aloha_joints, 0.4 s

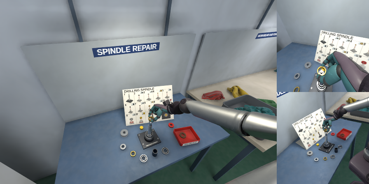R joints 60 40 71 109 11 31 -23, 501 120 231, -23 53 -82, 92 40 0, 17, tips 16 23 124, 15 66 126, 7 45 63, -10 43 56, -22 42 51. Torso joints 663. Base. Camera 29 160 765, 81 7 -58, 8 -100 0
[1.047, 0.692, 1.242, 1.897, 0.192, 0.538, -0.394, 0.18, 0.016, 0.023, 0.124, 0.015, 0.066, 0.126, 0.007, 0.045, 0.063, -0.010, 0.043, 0.056, -0.022, 0.042, 0.051, 0.663, 0.000, 0.000, 0.000]

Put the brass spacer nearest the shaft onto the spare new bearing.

[0.974, 0.828, 1.141, 1.944, 0.137, 0.397, -0.464, 0.02, 0.017, 0.032, 0.122, 0.017, 0.056, 0.124, 0.007, 0.045, 0.063, -0.010, 0.043, 0.056, -0.021, 0.041, 0.052, 0.663, 0.000, 0.000, 0.000]
